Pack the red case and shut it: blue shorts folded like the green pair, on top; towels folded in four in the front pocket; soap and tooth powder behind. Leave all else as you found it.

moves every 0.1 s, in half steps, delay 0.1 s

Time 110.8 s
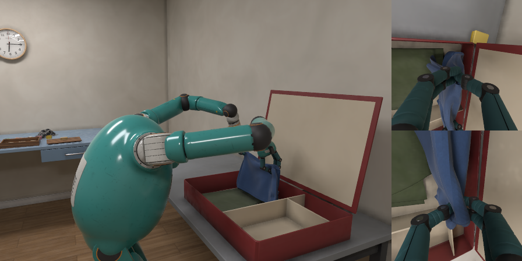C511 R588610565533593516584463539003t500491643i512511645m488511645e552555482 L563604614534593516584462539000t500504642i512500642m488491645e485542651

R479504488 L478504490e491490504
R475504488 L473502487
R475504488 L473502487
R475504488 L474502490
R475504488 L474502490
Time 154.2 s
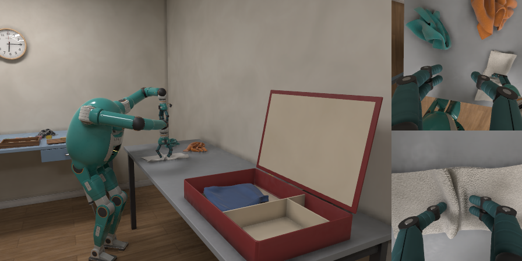C511 R441652775501600500590499543038t500474644i512529645m488529645e407581709 L435597839508600504558498418054t500536646i512465647m488465646e385542896

Rt500490501i500508501m500507501
Rt500485502i500512502m500512501
Rt500486501i500513501m500512501
Rt500488501i500511501m500511501
Rt500492500i500508500m500508500
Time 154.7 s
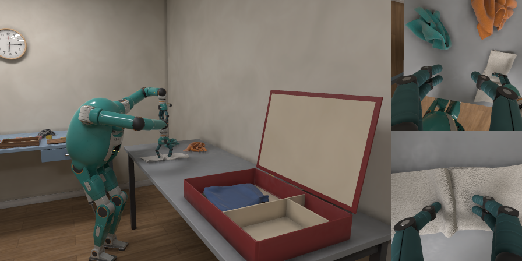C511 R441652775501600500590499543064t500458645i512540646m488540647e407581709 L435597839508600504558498418054t500536646i512465647m488465646e385542896

Rt500494500i500506500m500506500
Rt500501500i500500501m500500501
Rt500511500i500492500m500492500
Rt500523497i500483498m500483498
Rt500531493i500476496m500476496
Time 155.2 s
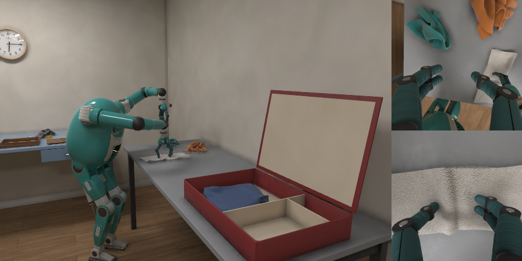C511 R441652775501600500590499543054t500465645i512536646m488536646e407581709 L435597839508600504558498418054t500536646i512465647m488465646e385542896

Ri500479496m500479496
Rt500511497i500487498m500487498
Rt500502501i500494500m500494500
Rt500495503i500501501m500501501
Rt500487504i500509502m500509502
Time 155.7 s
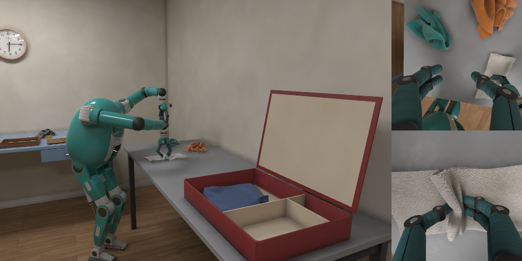C511 R441652775501600500590499543018t500483641i512519644m488519644e407581709 L435597839508600504558498418054t500536646i512465647m488465646e385542896

Rt500482504i500515502m500515502
Rt500483503i500515502m500515502
Rt500486502i500513502m500513502
Rt500490501i500510501m500510501
Ri500508501m500507501
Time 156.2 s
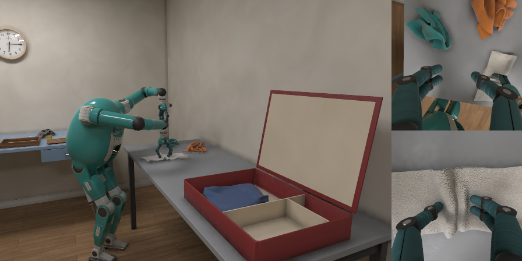C511 R441652775501600500590499543055t500463646i512535646m488535646e407581709 L435597839508600504558498418054t500536646i512465647m488465646e385542896

Rt500501500i500501501m500500501
Rt500511498i500492499m500492499
Rt500522495i500483497m500483497
Rt500529491i500476494m500476494
Rt500523492i500480495m500480495
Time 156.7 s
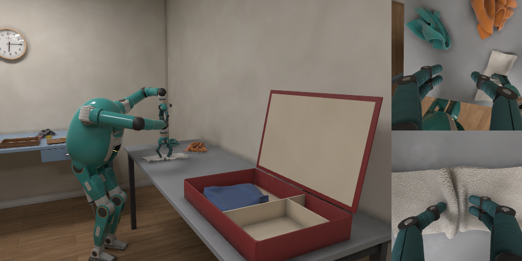C511 R441652775501600500591499543024t500481641i512522644m488523644e407581709 L435597839508600504558498418054t500536646i512465647m488465646e385542896

Rt500511497i500488498m500488498
Rt500503501i500494500m500494500
Rt500499502i500499501m500499501
Rt500491504i500506502m500506502
Rt500486505i500511503m500511503
